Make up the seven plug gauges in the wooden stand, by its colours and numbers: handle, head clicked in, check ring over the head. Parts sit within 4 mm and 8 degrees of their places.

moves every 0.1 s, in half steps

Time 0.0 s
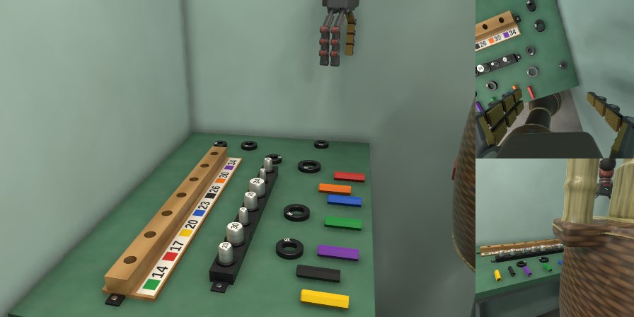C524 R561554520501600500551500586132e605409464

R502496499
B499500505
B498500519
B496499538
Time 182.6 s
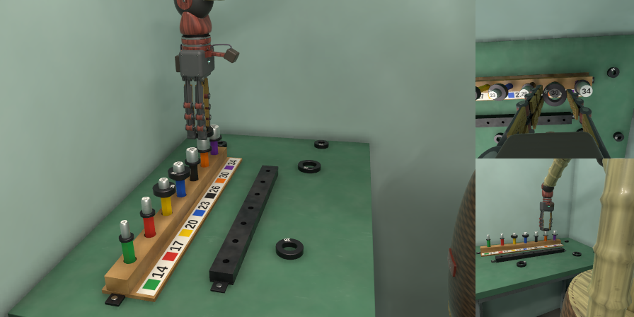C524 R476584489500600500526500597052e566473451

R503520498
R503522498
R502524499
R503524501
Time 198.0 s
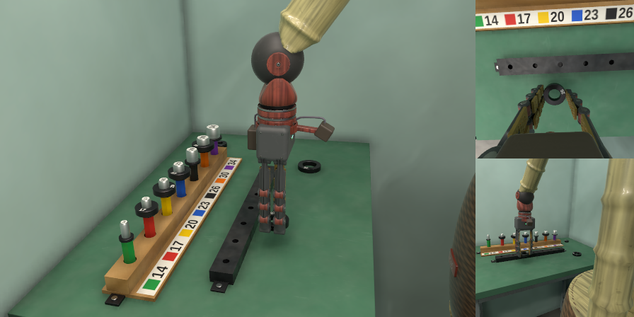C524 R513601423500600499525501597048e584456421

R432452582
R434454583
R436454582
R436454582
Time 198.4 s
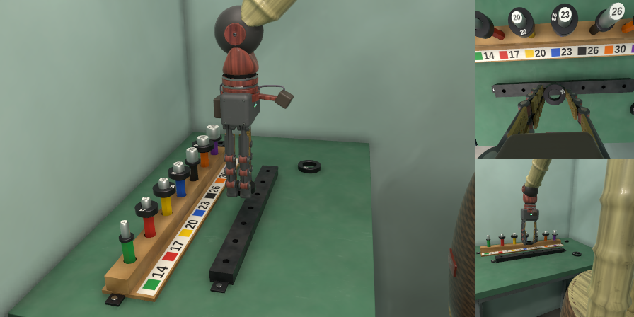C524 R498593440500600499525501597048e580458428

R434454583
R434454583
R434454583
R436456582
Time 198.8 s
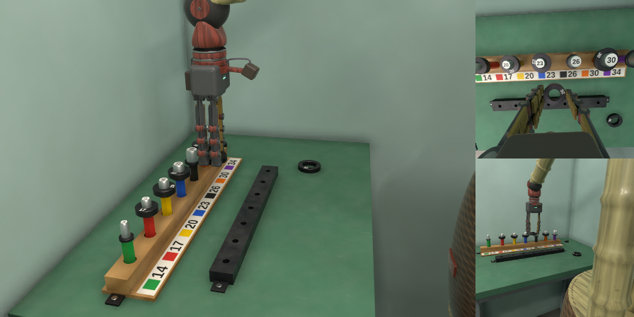C524 R484584457500600499526501597048e573463436

R440460580
R451480564
R467498547
R483508523503500501500
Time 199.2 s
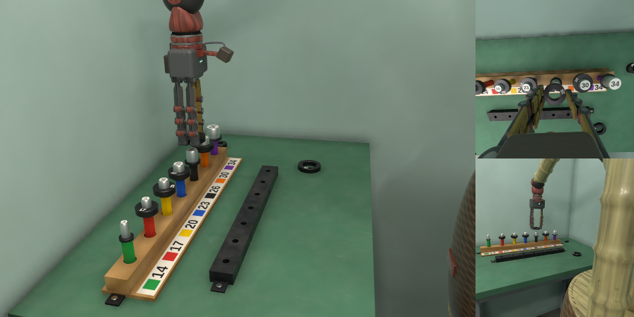C524 R473580470501600499526501597048e566470442

R495504507
hold
R503498498
hold
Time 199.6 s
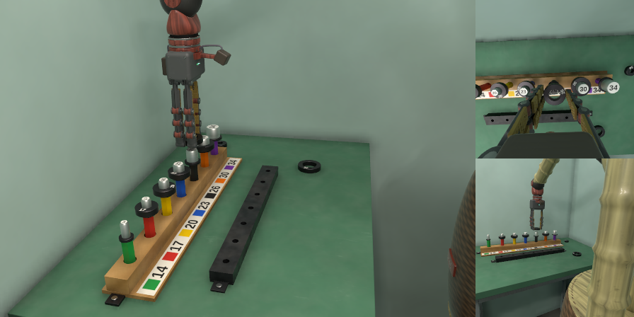C524 R472581471500600500525500597048e565471443

hold
hold
hold
R504496500
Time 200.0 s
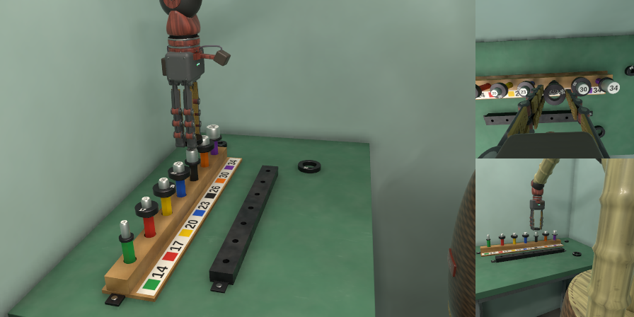C524 R472581471500600500526500597048e565471443

hold
hold
R502496499
hold
R502498499
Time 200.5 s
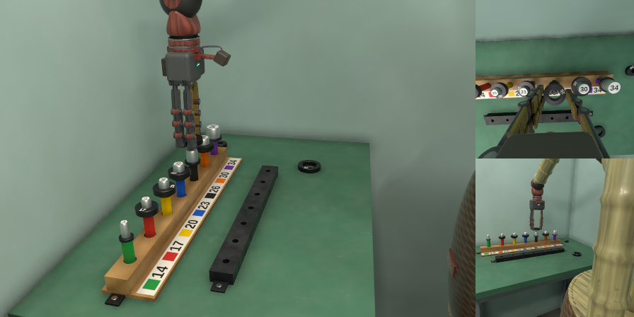C524 R472581471500600500526500597048e565471442

R500508500
R498520501
R500528500
R500528500
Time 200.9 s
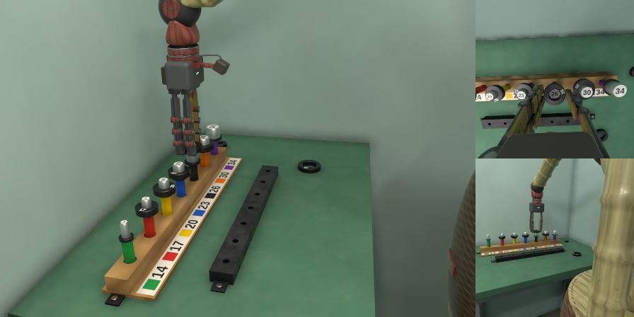C524 R472586471501600500526500597048e564473443

R503528501
R503528501
R503520501
R503506501
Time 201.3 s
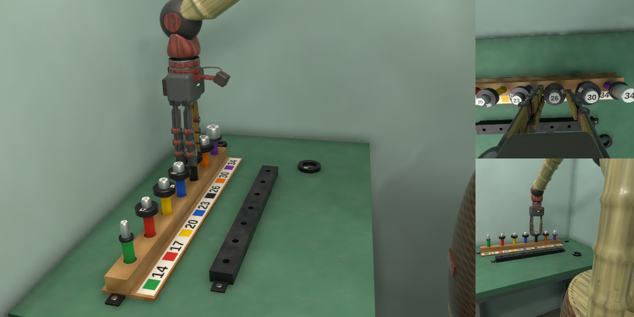C524 R471591471500600500526500597049e562475443

hold
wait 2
R503498501500500500510
R503498501500500500507
hold
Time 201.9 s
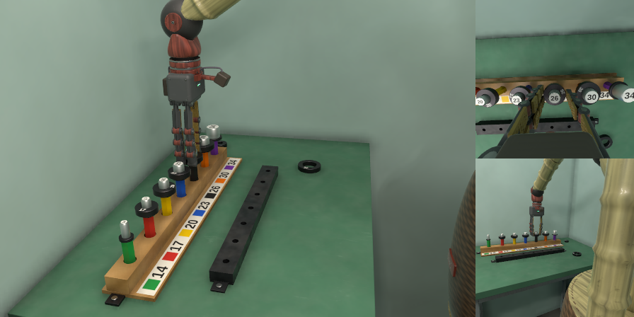C524 R471592471500600500526500597048e562475443

hold
hold
hold
hold
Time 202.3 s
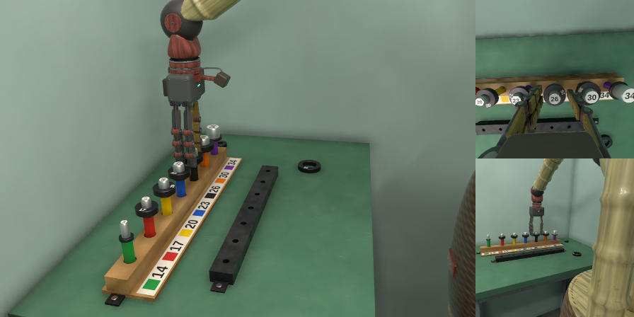C524 R471592471500600500526500597056e562475443

hold
hold
R511466503
R524442510500500500516
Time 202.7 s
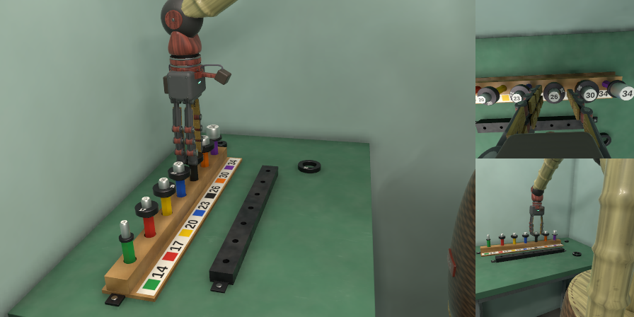C524 R472590471500600500526500597056e563474443

R557450523
R590488537
R605514544
R605520547
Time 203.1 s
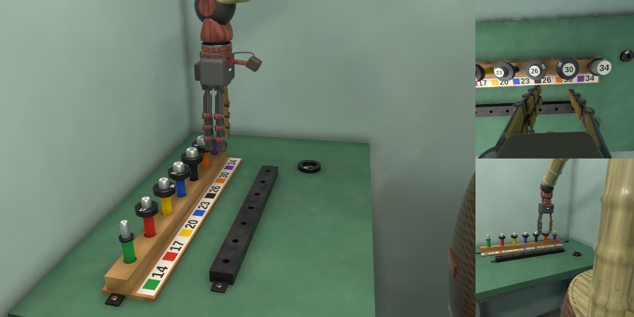C524 R490586478499600500526500597064e574465445

R604524545
R605524544
R605522544
R605522544
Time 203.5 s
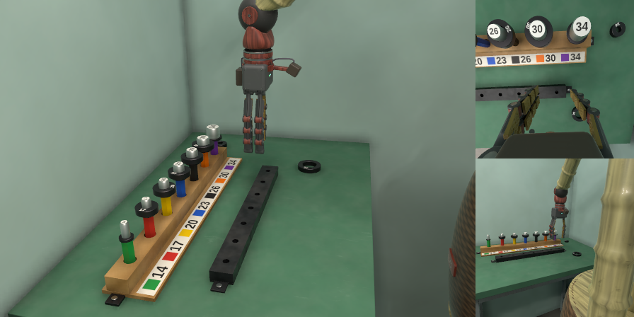C524 R511592488499600500525500597072e585459448

R604524542
R604524542
R604526542
R599526541
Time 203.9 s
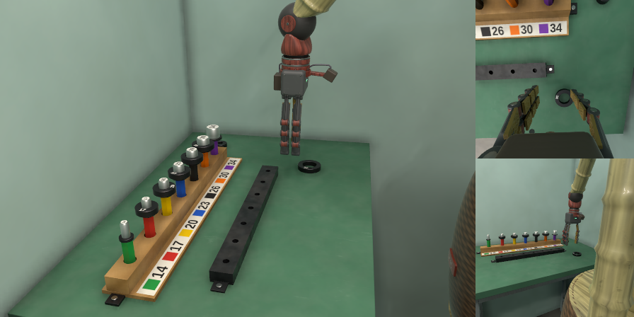C524 R533598496499600499525501597072e594456452

R577532530
R550532520
R523522508
R508508502
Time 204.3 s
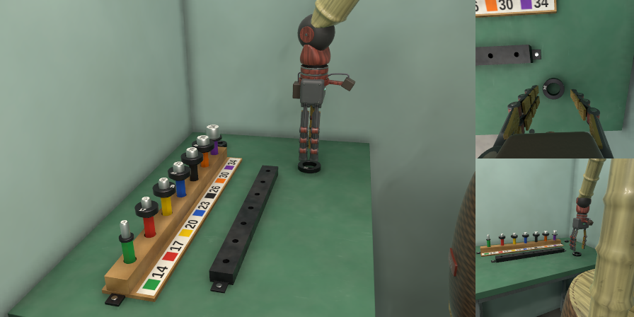C524 R542604501500600499525501597072e597457456

hold
hold
hold
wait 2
R500496496
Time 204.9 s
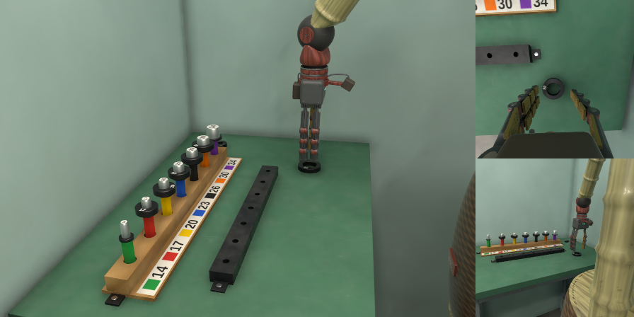C524 R542604500500600500525500597072e597457456

hold
hold
hold
R500516496501498502500
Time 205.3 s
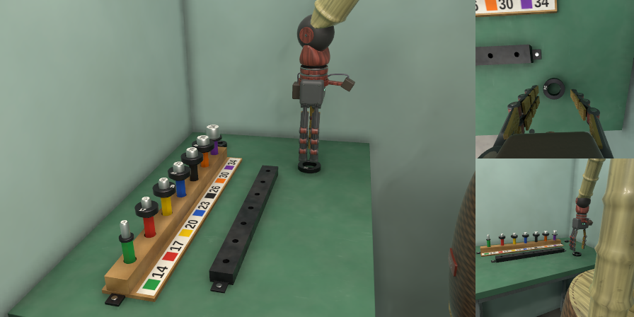C524 R542604500500600500525500597072e597457456

R497532495501498502479
R499542494
R499532498
R502518499
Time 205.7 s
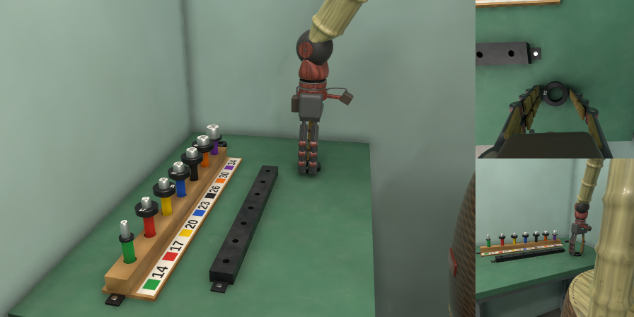C524 R541612499500600500525500597065e593461458

hold
hold
hold
hold
